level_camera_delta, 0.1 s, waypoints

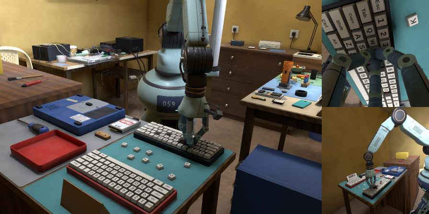R 106 388 741, 0 100 0, -99 0 -17, 0, tips 0 -7 146, 7 4 147, -6 4 147. Base. Camera 1257, 1 35 94, 100 -3 0

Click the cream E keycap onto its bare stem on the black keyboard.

R500506500500501500500t500504498i493496497m507496497 B499501500
